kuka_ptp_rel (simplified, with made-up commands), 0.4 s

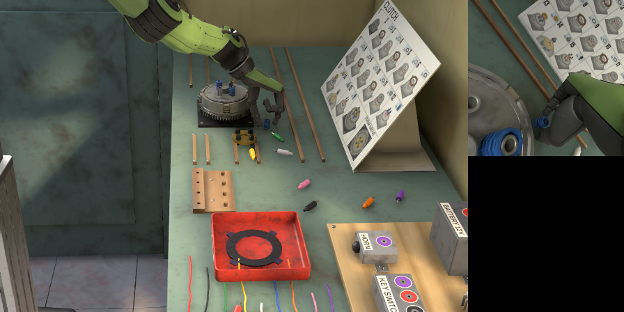R joints 0 41 54 -58 68, 299 -633 23, -28 -9 -96, 26 -97 2, 13, tips 15 27 125, 15 66 125, 7 44 74, -10 41 66. Torso joints 918. Base. Camera -1152 -595 814, 85 2 -53, 5 -100 3

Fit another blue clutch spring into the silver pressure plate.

GRIP(6.0)
SET_thumb({thumb_x 0.1, thumb_y 3.8, thumb_z 0.0})
SET_index({index_x 0.1, index_y -3.7, index_z 0.1})
